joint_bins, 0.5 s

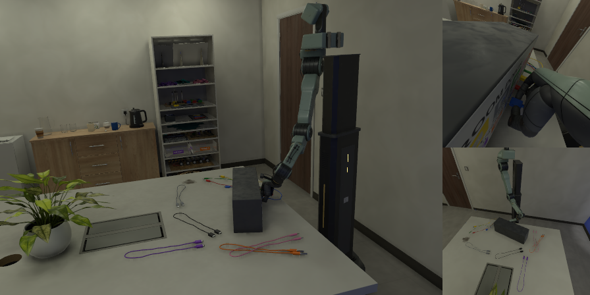R joints -113 22 51 -34 -98 157, 44 468 788, 20 27 -94, 81 -58 1, 7, tips 21 37 129, 24 72 131, 8 54 76, -13 51 67. Torso joints 781. Base. Camera -1242 1667 1574, 78 -57 -26, -60 -80 -5

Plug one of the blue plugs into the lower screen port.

128 127 129 128 128 128 40 128 122 129 127 136 128 128 128 134 128 125 134 128 128 128 128
